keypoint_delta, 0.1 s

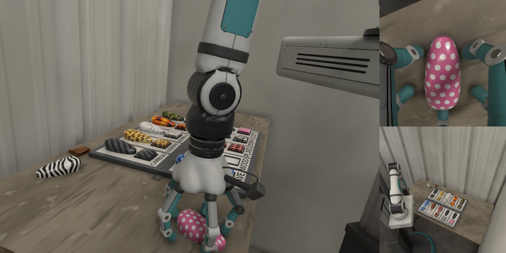R 43 315 389, 0 100 0, -100 0 5, 88, tips 0 -53 147, 50 -16 147, 31 42 146, -30 42 147, -50 -16 147. Base. Camera 330, 3 31 95, 100 -9 0

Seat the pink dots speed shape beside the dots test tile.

R500500500489501501512501499t500508500i493503500m496494500r504493500l507503500 B500500500
